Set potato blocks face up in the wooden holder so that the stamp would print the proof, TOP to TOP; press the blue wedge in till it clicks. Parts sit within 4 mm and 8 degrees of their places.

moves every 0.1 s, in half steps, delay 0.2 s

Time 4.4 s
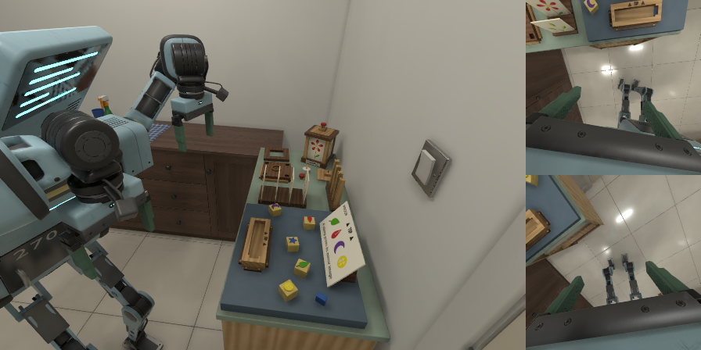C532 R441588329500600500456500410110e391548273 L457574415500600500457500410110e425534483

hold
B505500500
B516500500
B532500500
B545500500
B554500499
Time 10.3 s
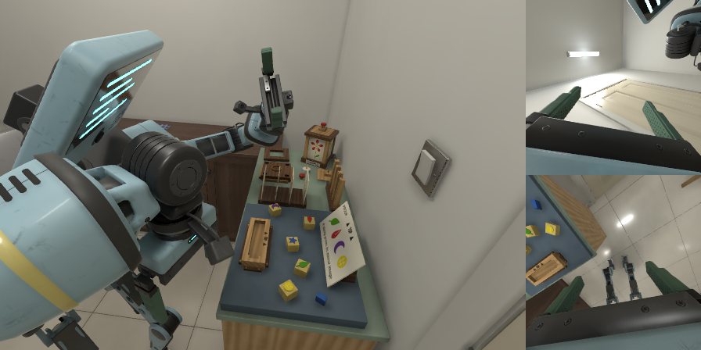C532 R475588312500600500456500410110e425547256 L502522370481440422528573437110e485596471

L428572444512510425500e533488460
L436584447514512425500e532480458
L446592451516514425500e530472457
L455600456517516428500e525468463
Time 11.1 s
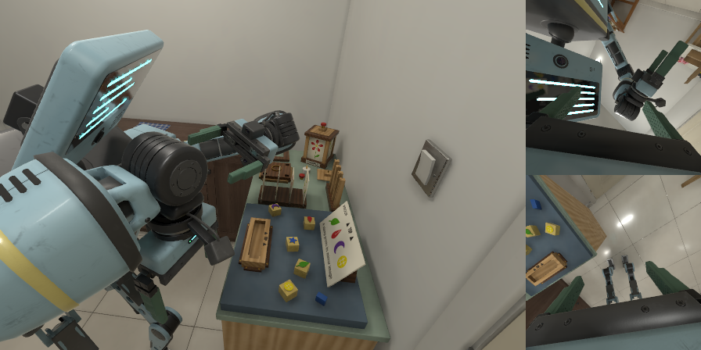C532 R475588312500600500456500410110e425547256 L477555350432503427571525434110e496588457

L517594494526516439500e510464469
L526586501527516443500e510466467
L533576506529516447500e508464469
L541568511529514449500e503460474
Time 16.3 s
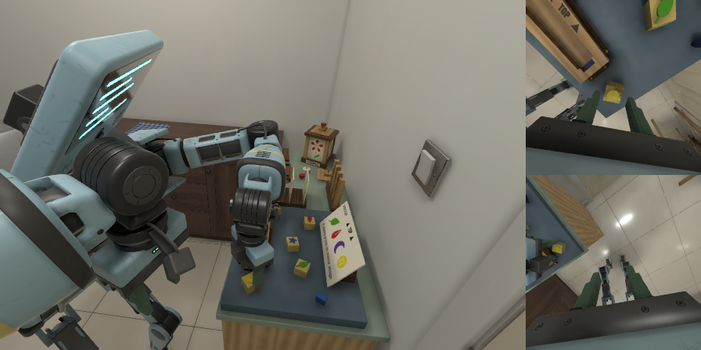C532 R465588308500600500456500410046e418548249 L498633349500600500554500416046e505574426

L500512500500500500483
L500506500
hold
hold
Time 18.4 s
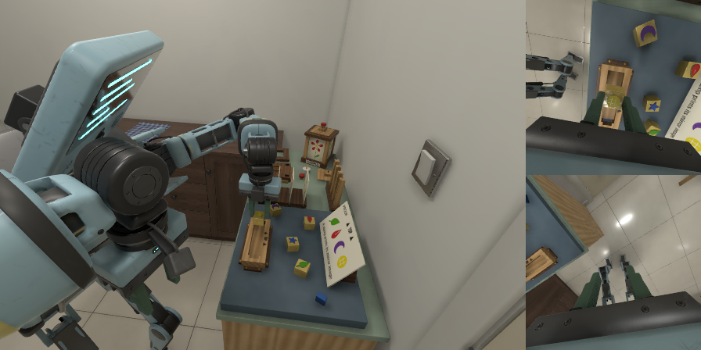C532 R465588308500600500456500410046e418548249 L503623395500600500599500484032e487577469

hold
hold
L500512500
L502524502500502502500
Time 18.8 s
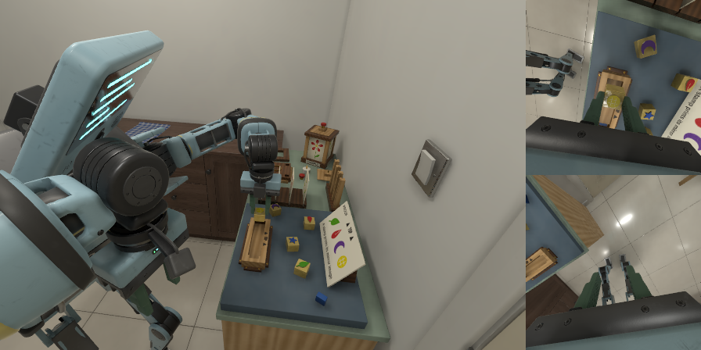C532 R465588308500600500456500410046e418548249 L503623398500600500599500489032e484579472

L502530502e498504502
L500530500e498500502
L500528500500500498500
L500526500
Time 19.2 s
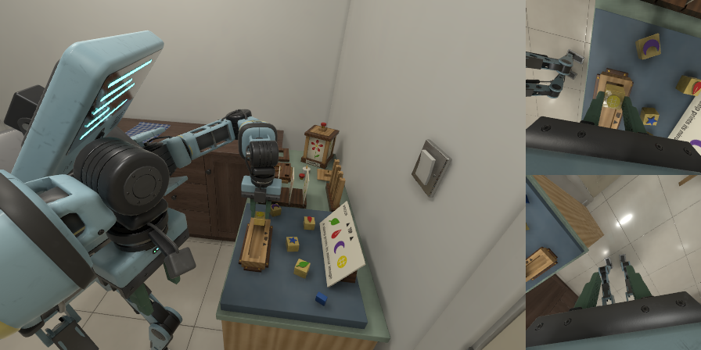C532 R465588308500600500456500410046e418548249 L504628398499600500599501488032e483580472

L500520502
L499516504
L501512504
L501510504
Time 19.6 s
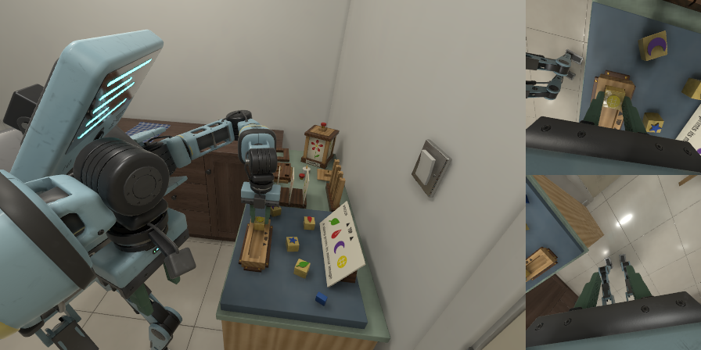C532 R465588308500600500456500410046e418548249 L504633398500600500599500488032e483581473

hold
hold
L502508502500500500511
hold
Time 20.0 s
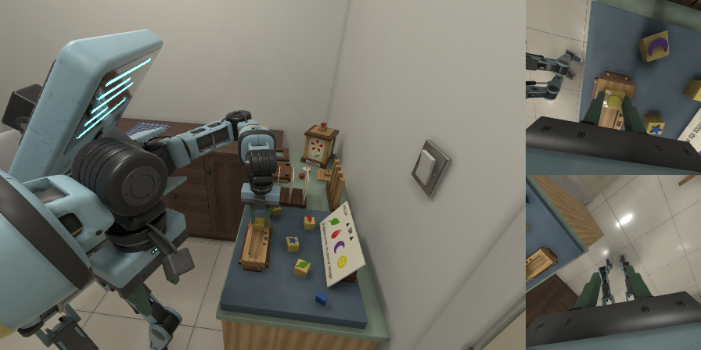C532 R465588308500600500456500410046e418548249 L503634399500600500599500488032e483582473

hold
hold
L498496500
L500488500
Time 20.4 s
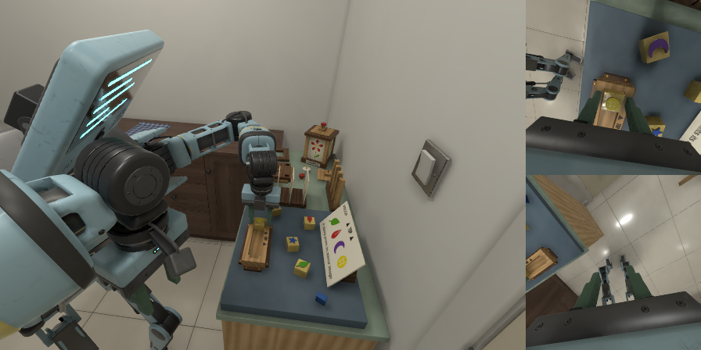C532 R465588308500600500456500410046e418548249 L504635399500600500599500488043e483582474

L500476500
L500464500
L501460504500496500500
L513468522500484500500
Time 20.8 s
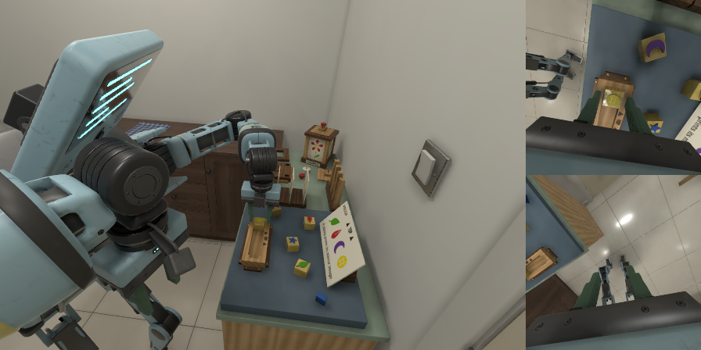C532 R465588308500600500456500410046e418548249 L504630399500600500599500488043e483581473

L526482546500466502503
L541494572500448502500
L552504585500438500500
L547514577502444500500
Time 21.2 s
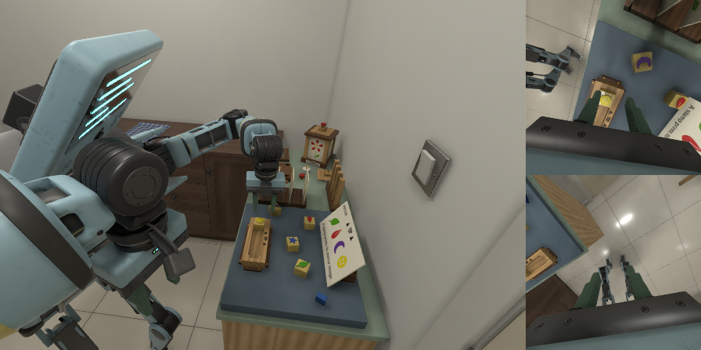C532 R465588308500600500456500410046e418548249 L508626406499600500600501506043e480581476

L535520559502456500500
L518514533502476500500
L507506511500492498500
L500500500
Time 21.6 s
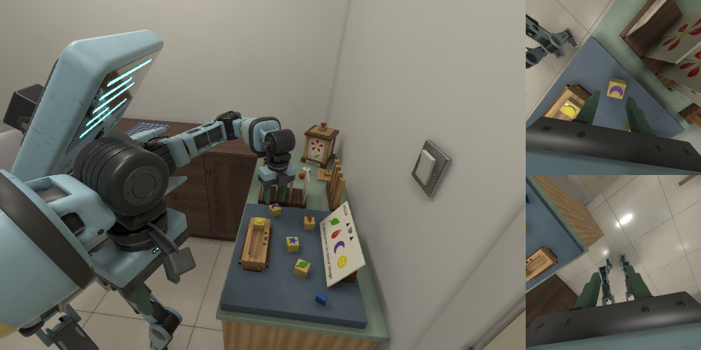C532 R465588308500600500456500410046e418548249 L516629421499600500591501542046e473586482

hold
hold
hold
L502518500500504500500
L502536500500506500500
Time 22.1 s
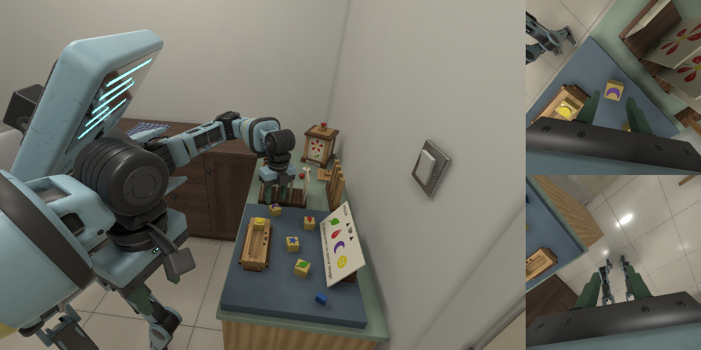C532 R465588308500600500456500410046e418548249 L517629421500600500590500544046e472586483

L502542500
L500536500500502500500
L500524500
L500512500500500500483
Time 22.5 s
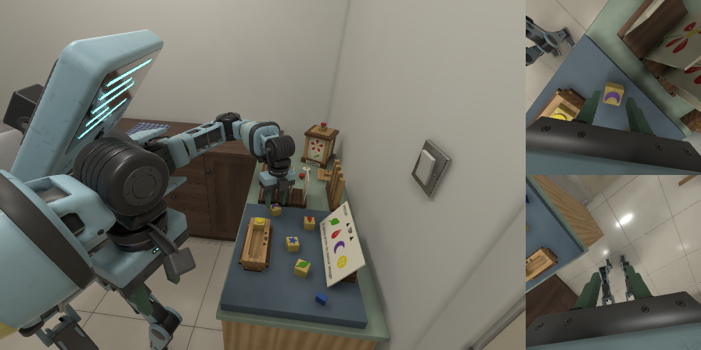C532 R465588308500600500456500410046e418548249 L517636421500600500591500541046e471588483

L500506500
hold
hold
L500498500
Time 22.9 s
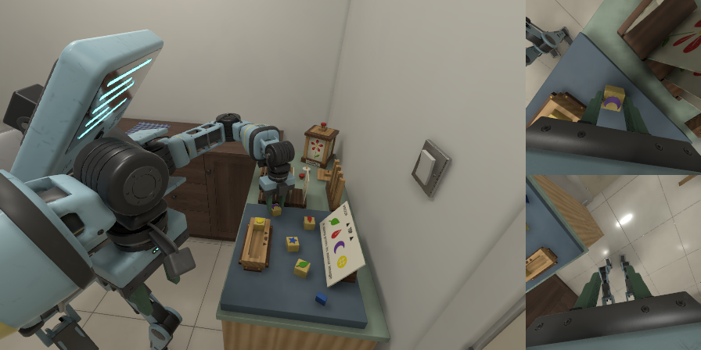C532 R465588308500600500456500410046e418548249 L517638421500600500591500541033e471588483

L500486500500500500495
L500468500
L500448498
L498438498500498500500
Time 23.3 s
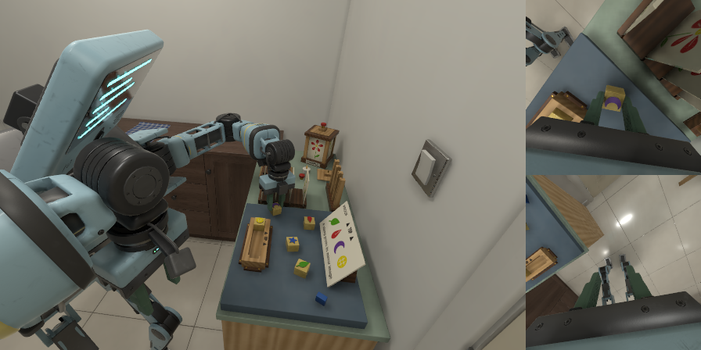C532 R465588308500600500456500410046e418548249 L517636421500600500591500541032e471588483

L495444491500482500500
L492458483500460500500
L489476474500438502500e514484486
L486492468500422502500e514482486
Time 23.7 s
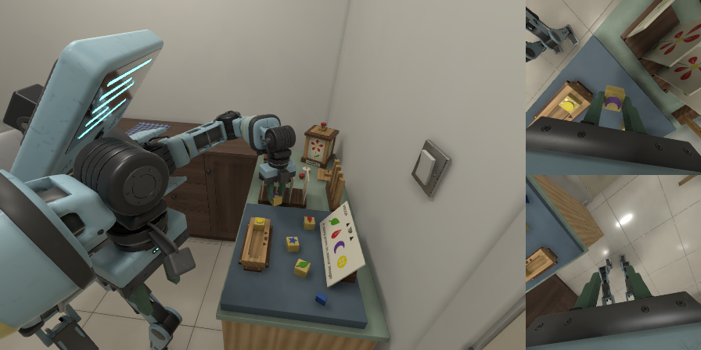C532 R465588308500600500456500410046e418548249 L516624420500600500587500549032e473586482

L484500464500416500500
L483502463500414500500
L484500464500414502500
L484500464500414502500
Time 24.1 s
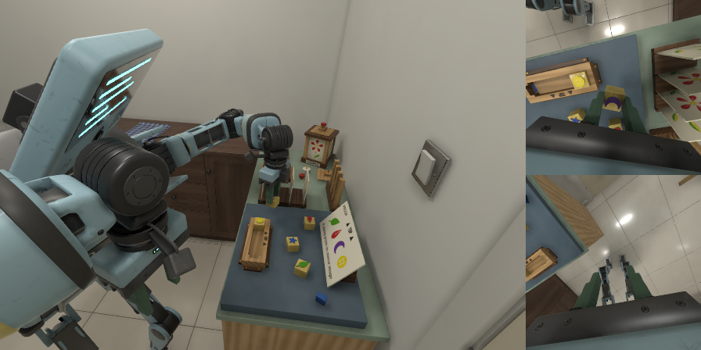C532 R465588308500600500456500410046e418547249 L513623413500600500546500589032e476583480

L484500464500414500500e516484482
L484500464500414500500e516482482
L483500463500414500500e519486478
L483502463500412502500e519490480
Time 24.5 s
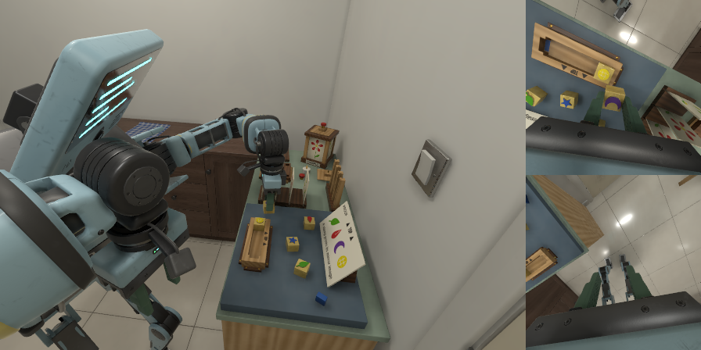C532 R465588308500600500456500410046e418547249 L510623405500600501484499599032e480580476

L484502466500412502500e516488482
L484502466500414500500e517484478
L484504464500414500500e517482478
L484504466500416502500
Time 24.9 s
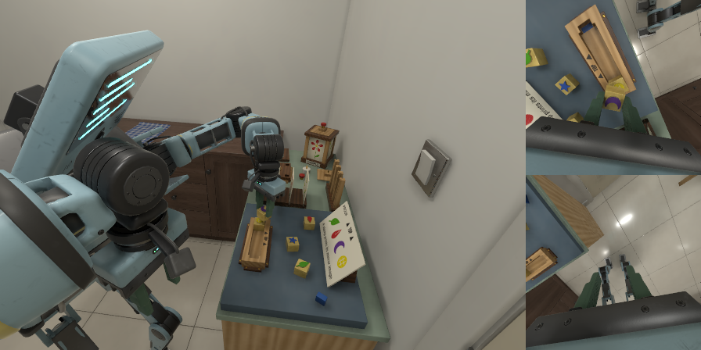C532 R465588308500600500456500410046e418548249 L506623396500600501422500563032e485576470

L488504470500430502500
L491504479500448500500
L495502489500472500500
L499500496498490500500
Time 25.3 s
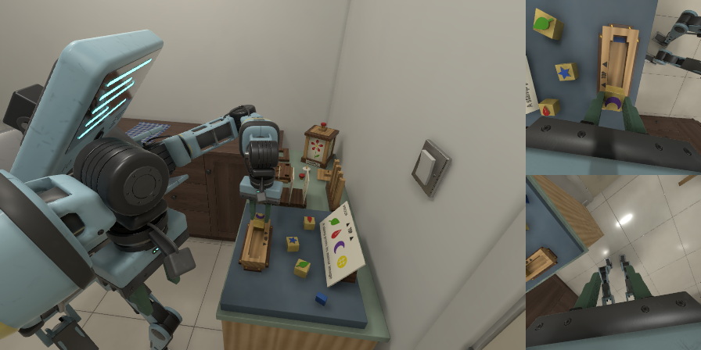C532 R465588308500600500456500410046e418548249 L503624390500600501401500517032e488574466

hold
L500500500500500500500
L500502502
L498508500
L498516500
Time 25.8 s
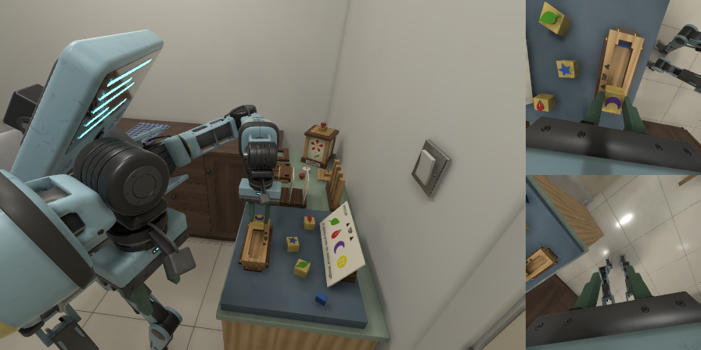C532 R465588308500600500456500410046e418548249 L503624389500600500401500512032e488574465

L500524500
L500528502
L500528502500498500500
L500526502
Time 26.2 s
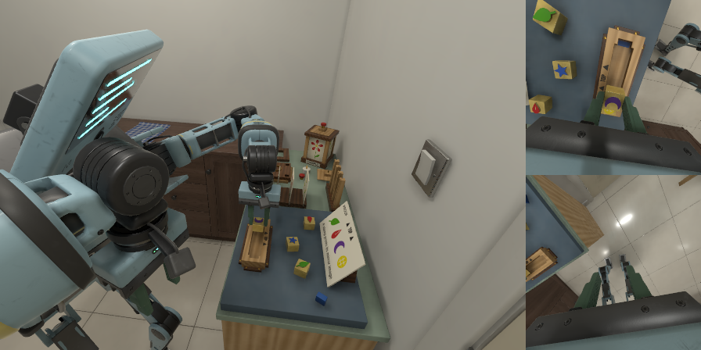C532 R465588308500600500456500410046e418548249 L503627389500600500401500512032e489575466

L502520502
L501516504
L501512504
L500510502
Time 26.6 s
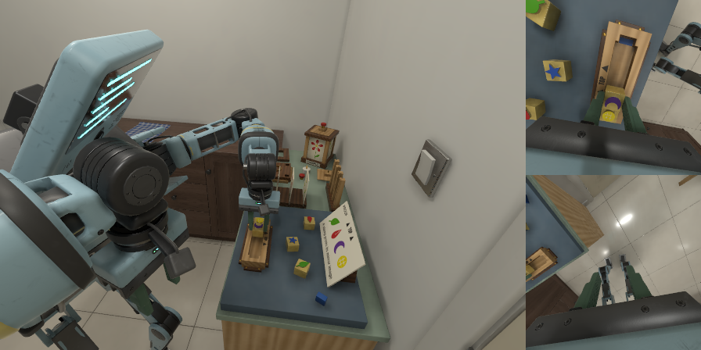C532 R465588308500600500456500410046e418548249 L503633390499600500401499511032e489577466

hold
hold
L500502502502500500511
hold
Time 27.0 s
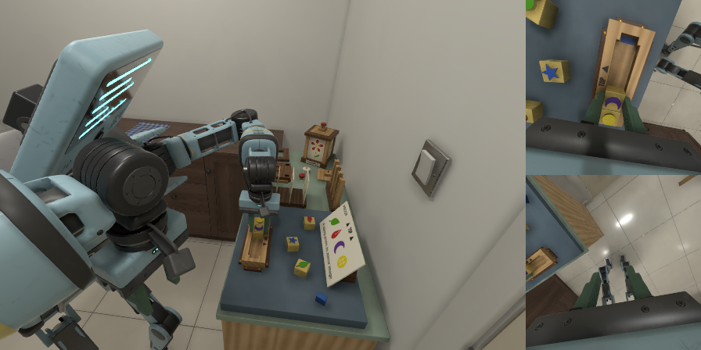C532 R465588308500600500456500410046e418548249 L503635390500600500401500511032e488578466

L500502502500500500500
hold
L500498500
L500488500
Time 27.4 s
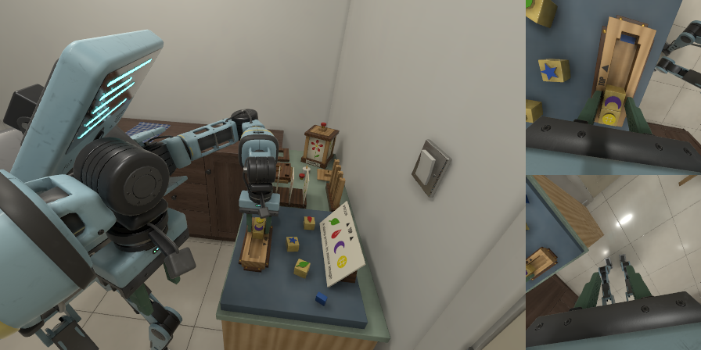C532 R465588308500600500456500410046e418548249 L503635390500600501401500511043e488578466

L500476500
L500464498e498484498
L500458498500504500500e498482498
L506466503500520500500e498488498
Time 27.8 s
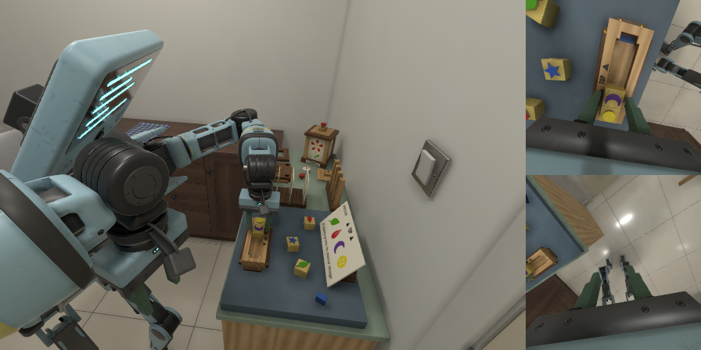C532 R465588308500600500456500410046e418548249 L503633391500600500401500511043e488578467

L513480506500540500500e498496502
L521494509500564500500e498498502
L525498509500582500500
L527500510500588498500
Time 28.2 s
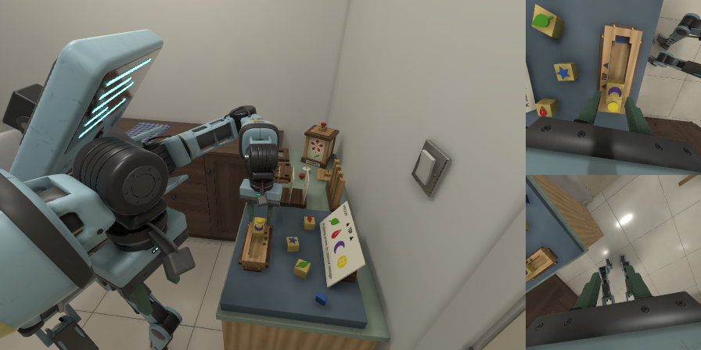C532 R465588308500600500456500410046e418548249 L504626391500600500405500532043e488575467

L527502510500588498500
L527500510500588500500
L527500510500590500500
L527500510500590498500e500502500
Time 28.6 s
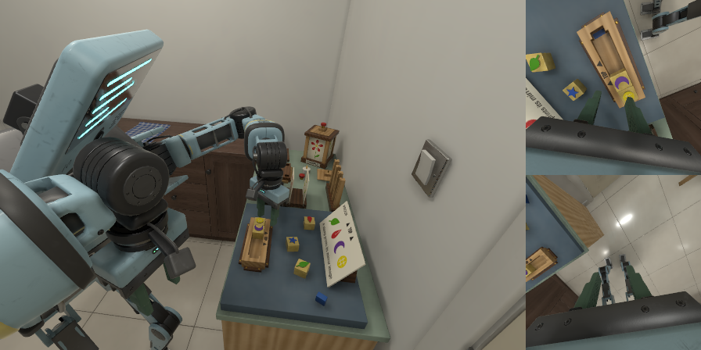C532 R465588308500600500456500410046e418548249 L510625393500600500437500578043e488576467

L529500510500590498500e500500500
L527498510500588500500
L527500510500588500500
L527500510500590498500e500500500
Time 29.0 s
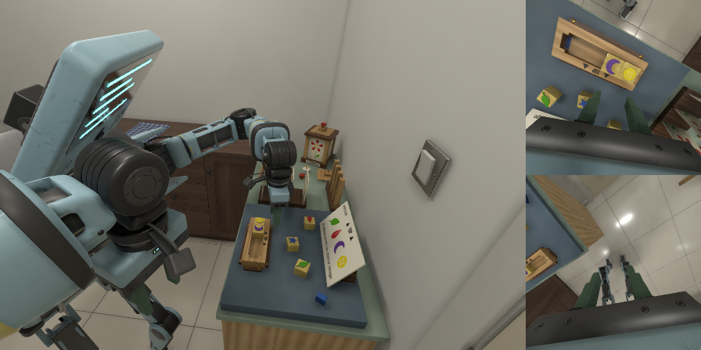C532 R465588308500600500456500410046e418548249 L516625395500600501499499600043e488577467

L527500510500590498500e500498500
L527500510500590500500e502498496
L527500510500588500500
L527502510500590500500
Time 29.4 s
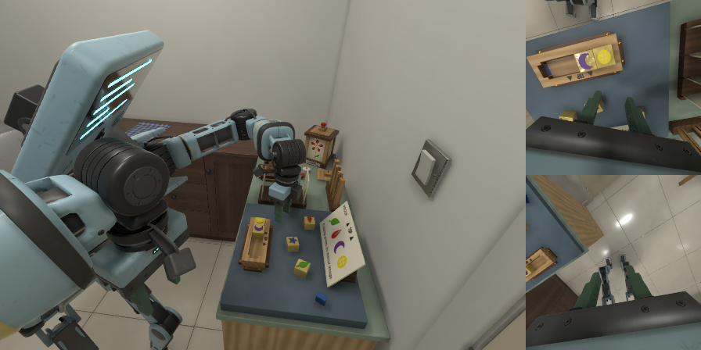C532 R465588308500600500456500410046e418548249 L521625397500600501561499579043e488578467

L527502511500590498503
L529502512500588498500
L527502510500588500500
L527502510500590500500e505498493
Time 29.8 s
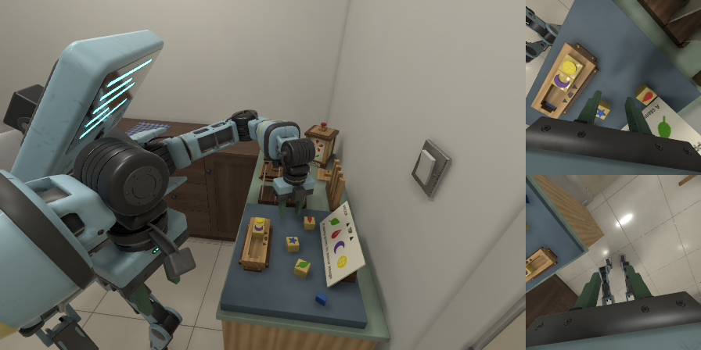C532 R465588308500600500456500410046e418548249 L527626399500600501597500525046e489579466

L527502510500590500500e502498496
L527504510500588498500e502498496
L527504510500590498500
L527504510500590500500
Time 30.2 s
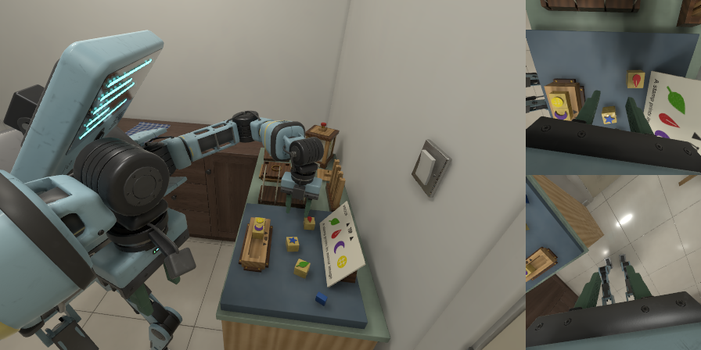C532 R465588308500600500456500410046e418548249 L533626401500600501592501460046e490579465

L527506510500590500500
L527508510500588500500
L527506510500586498500
L523506509500572498500e503496494
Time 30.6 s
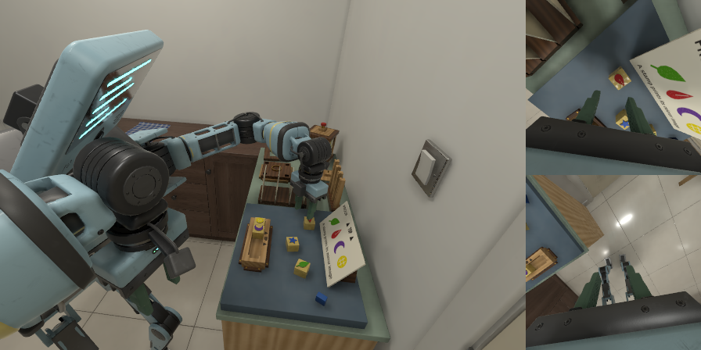C532 R465588308500600500456500410046e418548249 L539627403500600500547501412046e491580463

L517504506500554500500
L510502503500530500500
hold
hold
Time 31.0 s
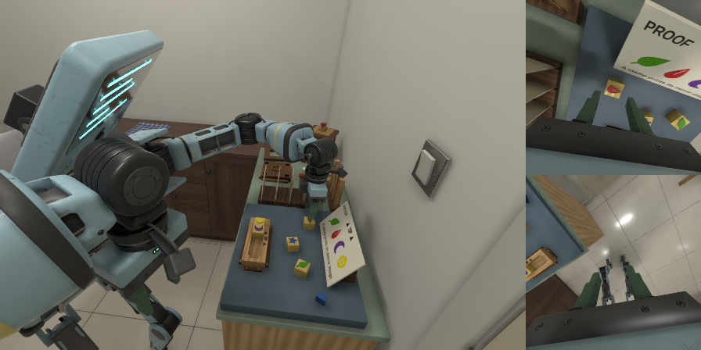C532 R465588308500600500456500410046e418548249 L544628405500600500496500400046e492580462

L498500500500500500500
L500502500
L502518500
L502536498
L502540498500500498500
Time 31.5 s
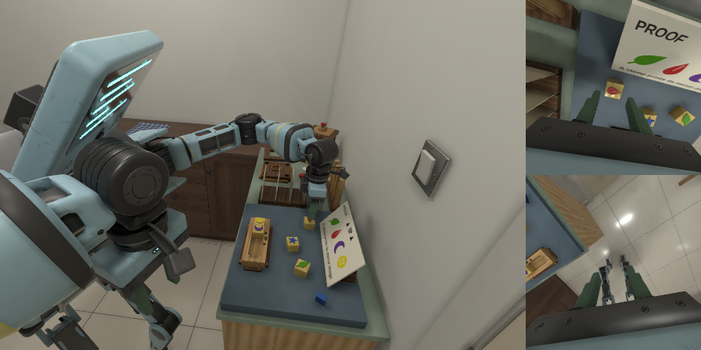C532 R465588308500600500456500410046e418548249 L545629405500600500491500400046e492580462

L502536498
L500524500
L500514500500500500483
hold
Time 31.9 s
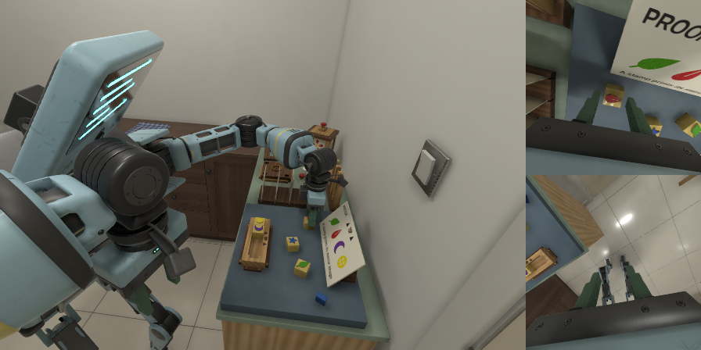C532 R465588308500600500456500410046e418548249 L545636405500600500491500400046e492583462

hold
hold
L500496500
L500484500500500500496
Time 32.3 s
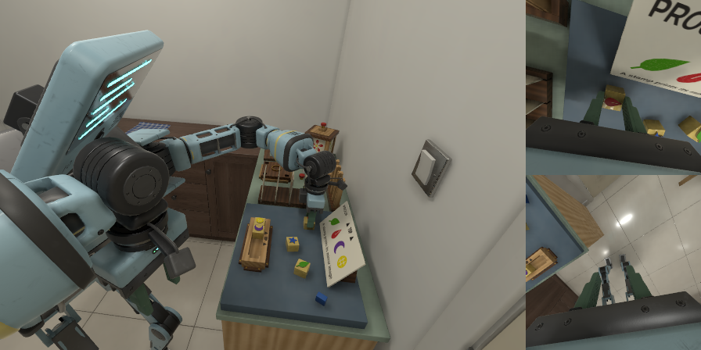C532 R465588308500600500456500410046e418548249 L545638405500600500491501400032e492583462

L500468500
L498450500
L494440499500498500500
L481442490500482500500
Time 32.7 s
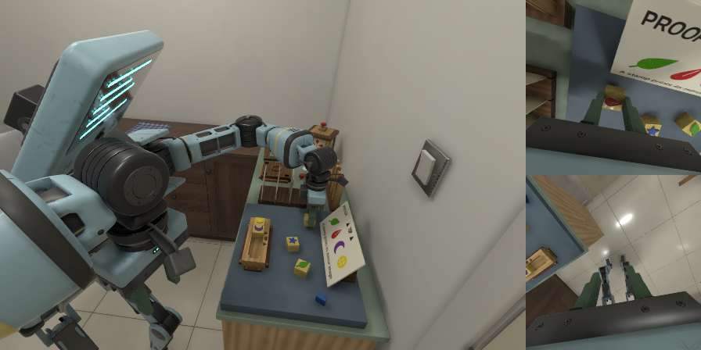C532 R465588308500600500456500410046e418548249 L545633405501600500491500400032e492582462

L464456479500462502500
L444476467500442502500e493484505
L428494461500428502500
L421500458500420502500
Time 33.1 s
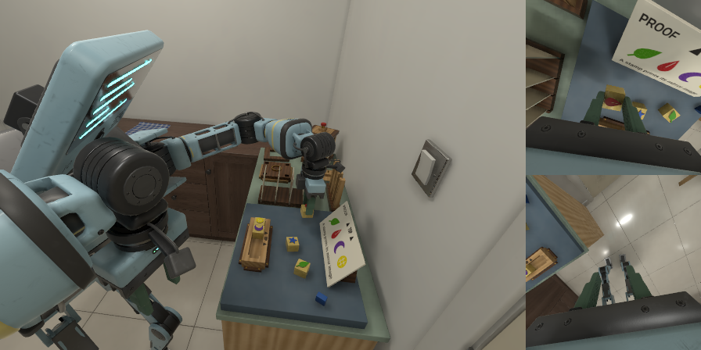C532 R465588308500600500456500410046e418548249 L539623402500600500511500401032e492579462

L421500456498418502500
L423502456498418500500
L421504456500418502500e503488494
L421504456500418502500e505482489
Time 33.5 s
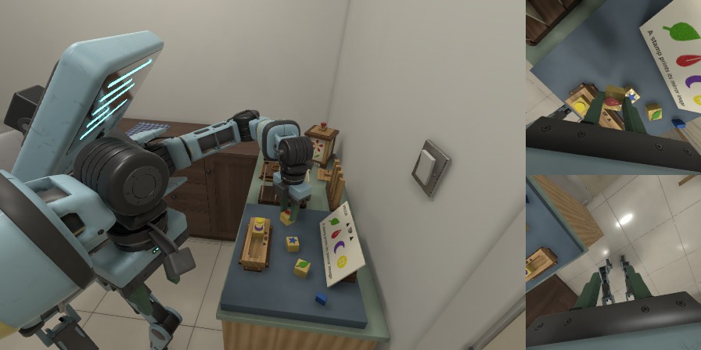C532 R465588308500600500456500410046e418548249 L521622392501600500570500428032e491577463

L425504456500422502500
L436506464500434502500
L453506474500450502500
L475504487498472500500
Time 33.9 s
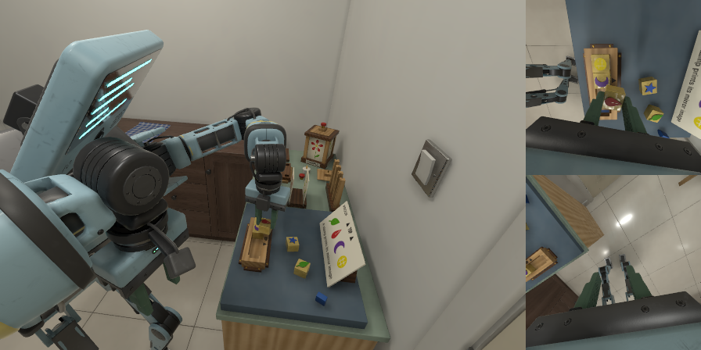C532 R465588308500600500456500410046e418548249 L506623384500600500596500471032e492575460

hold
L500500500500498500500
hold
hold
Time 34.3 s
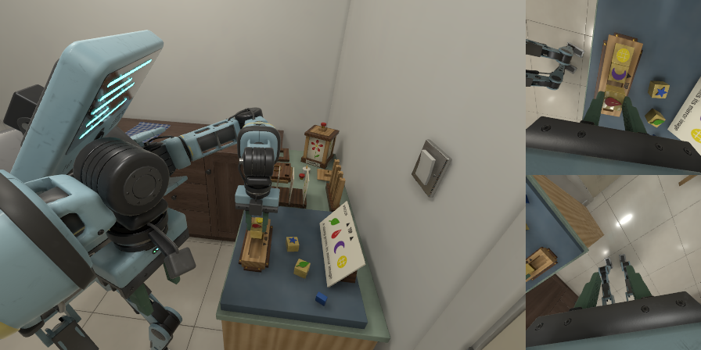C532 R465588308500600500456500410046e418548249 L501624381501600500599499488032e493574458

L502508502500500502500
L502518502
L502526502
L502530502
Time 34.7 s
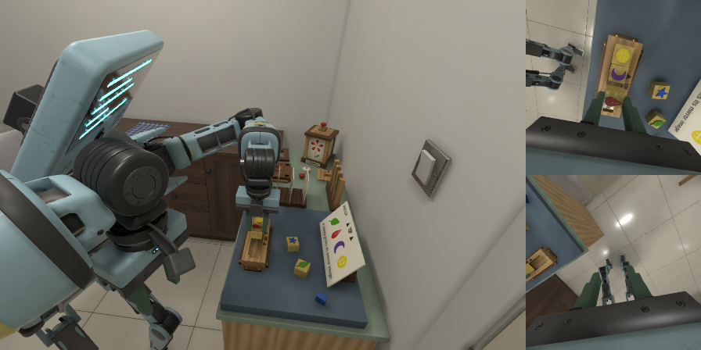C532 R465588308500600500456500410046e418548249 L502626381500600500599500489032e494575458

L500528500
L500526500
L500520502
L501516504
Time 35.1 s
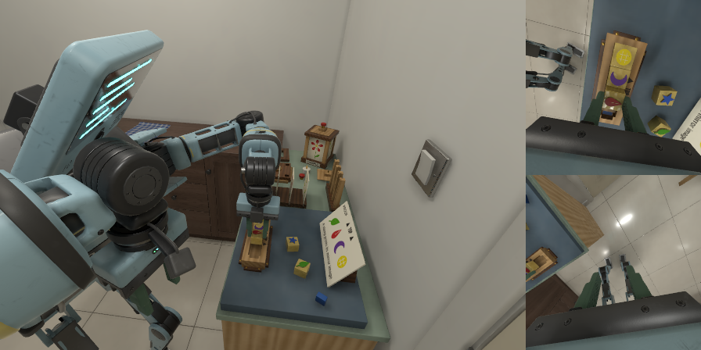C532 R465588308500600500456500410046e418548249 L502631381500600500599500488032e494577459

L501512504
L499510504
hold
hold
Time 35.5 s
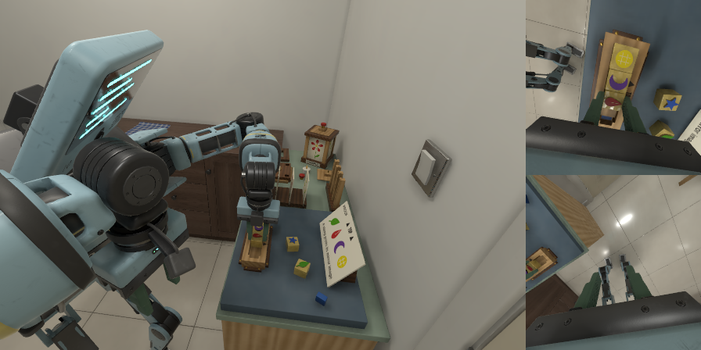C532 R465588308500600500456500410046e418548249 L502635382500600500599500488032e494578459

L500504502502498500511
hold
hold
hold
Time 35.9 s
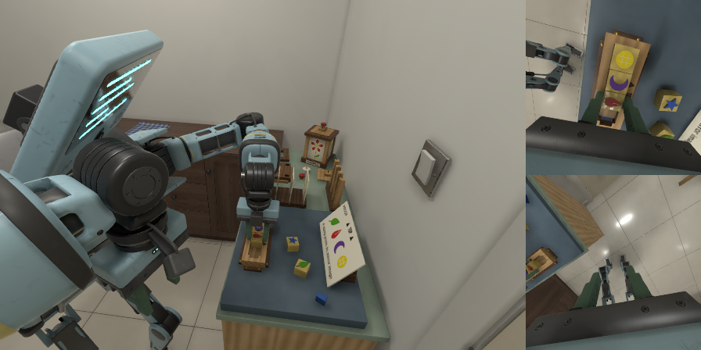C532 R465588308500600500456500410046e418548249 L502635382500600500599500489043e494579459

L500492500
L500482500e498488502
L500470500e496480503
L500460500
L511462491500504502500
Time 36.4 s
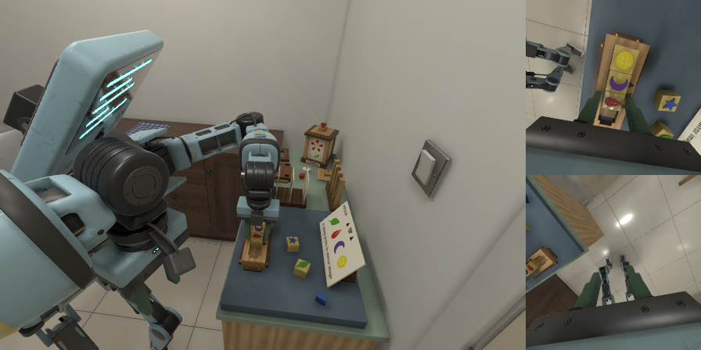C532 R465588308500600500456500410046e418548249 L502633382500600500599500489043e494578459

L531474478500512500500
L555488461500520500500
L578496445500526500500
L590502439500530500503e534496426
